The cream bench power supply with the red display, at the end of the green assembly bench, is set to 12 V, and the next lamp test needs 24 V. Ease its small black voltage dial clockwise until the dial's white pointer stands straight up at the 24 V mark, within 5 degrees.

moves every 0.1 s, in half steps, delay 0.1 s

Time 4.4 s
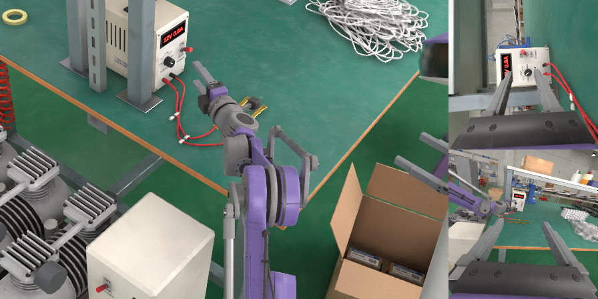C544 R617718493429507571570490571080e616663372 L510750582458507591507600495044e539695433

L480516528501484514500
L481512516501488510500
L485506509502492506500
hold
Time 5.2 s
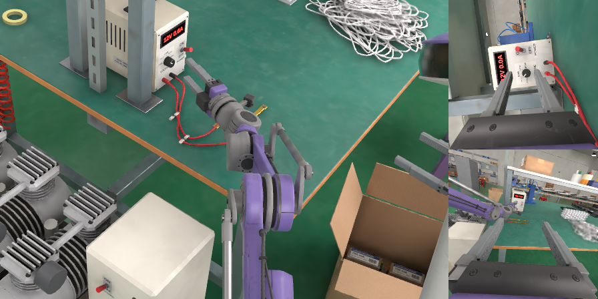C544 R617718493429507571570490571080e616663372 L505753589447501585498600497044e540709442

L466506523500502500500
L464506525
L466504523
L470504520
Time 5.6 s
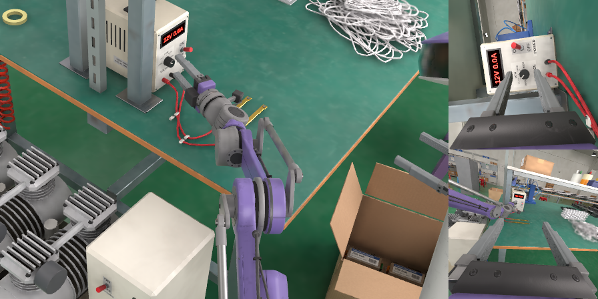C544 R617718493429507571570490571080e616663372 L497754594448501585498600497044e537716445

L479502514
L487500511
L494500505
hold
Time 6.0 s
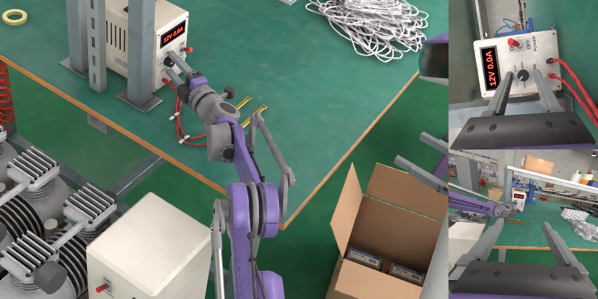C544 R617718493429507571570490571080e616663372 L494755597448501585498600497044e535719446

hold
L500500500500500498475
hold
hold
hold
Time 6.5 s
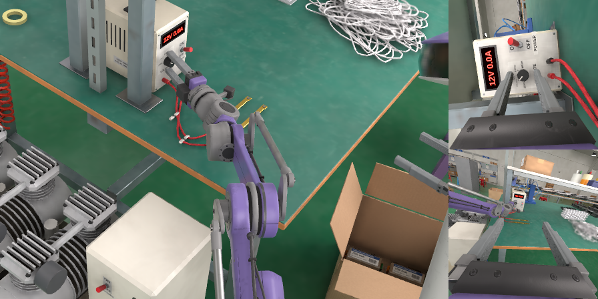C544 R617718493429507571570490571080e616663372 L494755597448502585499600497028e535719446

hold
hold
L500500500500500502494
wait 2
L500500500494502505500
L500500500487502511500
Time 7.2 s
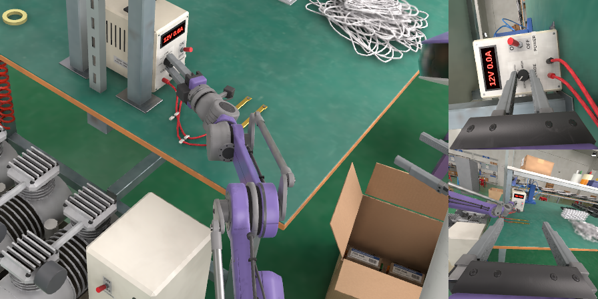C544 R617718493429507571570490571080e616663372 L494755597448502585498600496024e535719446

L500500500479500516500
L500500500472500520500
L500500500470500522500
L500500500470500522500
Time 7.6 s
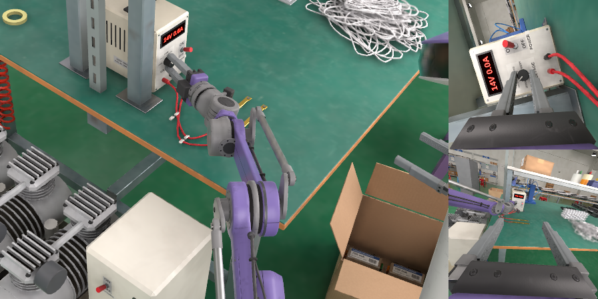C544 R617718493429507571570490571080e616663372 L494755597448509585487597482024e535718445

L500500500470500522500
L500500500470500522500
L500500500470500522500
L500500500470500522500
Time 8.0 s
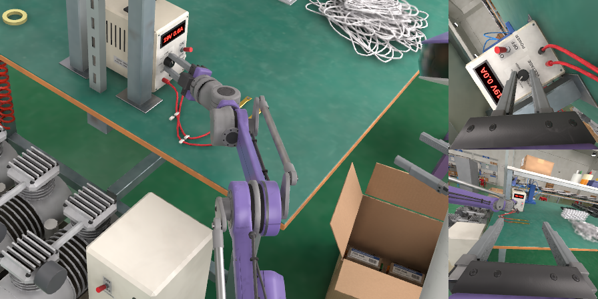C544 R617718493429507571570490571080e616663372 L494755597445520581470586458024e536718445

L500500500474500520500
L500500500479500516500
L500500500485500513500
L500500500489500507500
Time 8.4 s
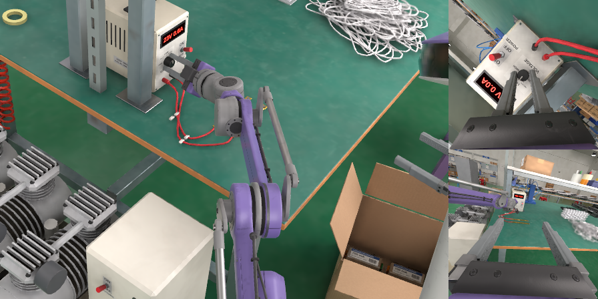C544 R617718493429507571570490571080e616663372 L494755597442527577459572444024e537721446

L500500500494500503500
hold
L502500500500500500500
hold
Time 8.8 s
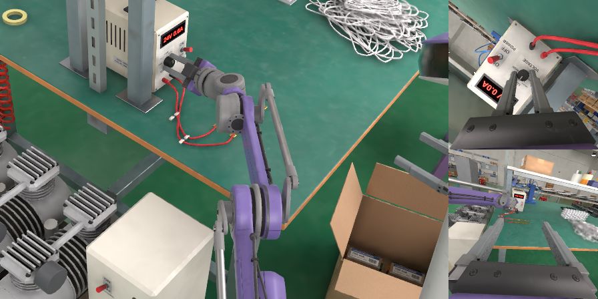C544 R617718493429507571570490571080e616663372 L494755597441528576457568441024e537721447

L502500500500500500520
hold
hold
hold
L500500498
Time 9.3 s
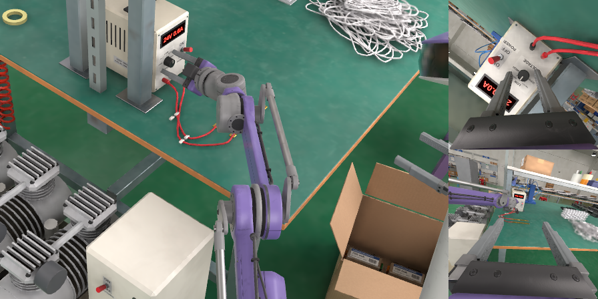C544 R617718493429507571570490571080e616663372 L494755597441528576457568441044e537721447

L509500491
L523498484
L538496473
L551496464500500500536
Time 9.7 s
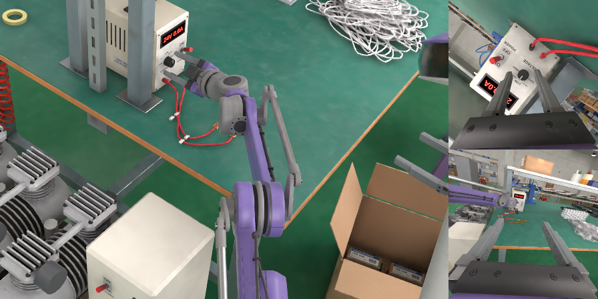C544 R617718493429507571570490571080e616663372 L497755594441528576457568441044e539714444

L562490455
L566484451
L562480455
L553478462
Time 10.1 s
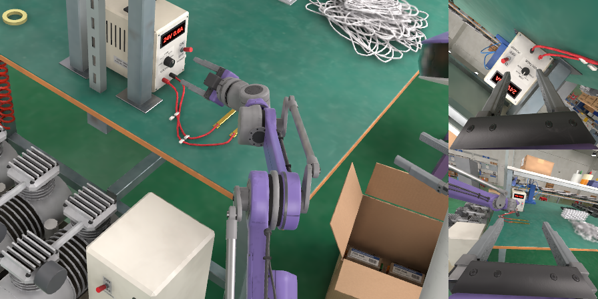C544 R617718493429507570570490571080e616663372 L511752584441527576456569442067e544701437

L538482473
L526488482
L513494491
hold
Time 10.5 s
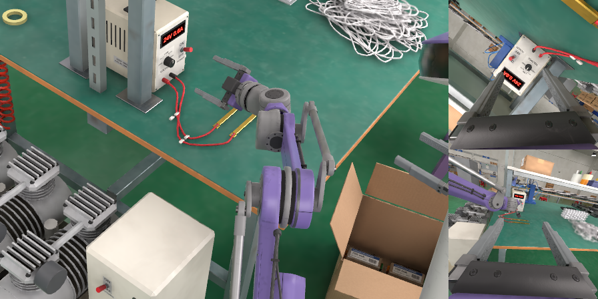C544 R617718493429507570570490571080e616663372 L518749578441528576457568441080e546696434

hold
hold
hold
hold
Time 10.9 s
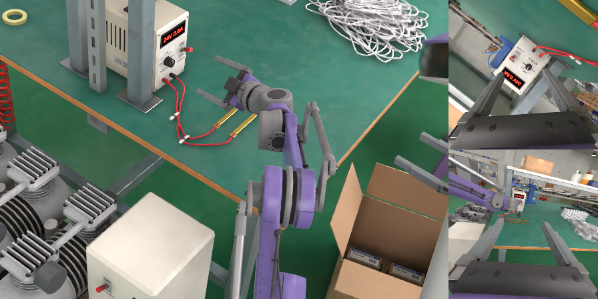C544 R617718493429507571570490571080e616663372 L518749578441528576457568441080e546696434

hold
hold
hold
hold
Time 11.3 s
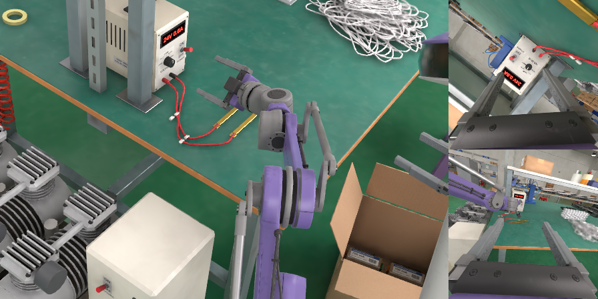C544 R617718493429507571570490571080e616663372 L518749578441528576457568441080e546696434

done
